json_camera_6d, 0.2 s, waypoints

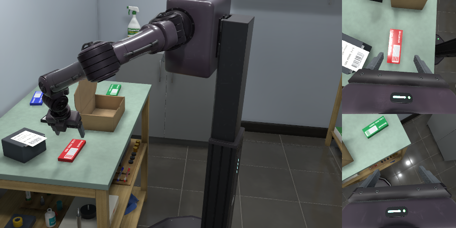R -8 -303 2047, -39 70 60, 49 -39 78, 110. L -380 71 1476, 3 57 82, 99 9 -10, 86. Base. Camera 1652, 4 -90 -43
{"right": {"position": [-0.008, -0.303, 2.047], "rotation": [-0.779, -0.595, 0.197, 0.493, -0.388, 0.779], "gripper": 0.110}, "left": {"position": [-0.380, 0.071, 1.476], "rotation": [0.133, -0.815, 0.563, 0.991, 0.095, -0.098], "gripper": 0.086}, "base": [0.000, 0.000, 0.000]}

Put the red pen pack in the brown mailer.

{"right": {"position": [-0.008, -0.303, 2.045], "rotation": [-0.779, -0.596, 0.195, 0.493, -0.390, 0.778], "gripper": 0.110}, "left": {"position": [-0.380, 0.072, 1.475], "rotation": [0.133, -0.816, 0.562, 0.991, 0.095, -0.097], "gripper": 0.086}, "base": [0.014, -0.017, -0.006]}
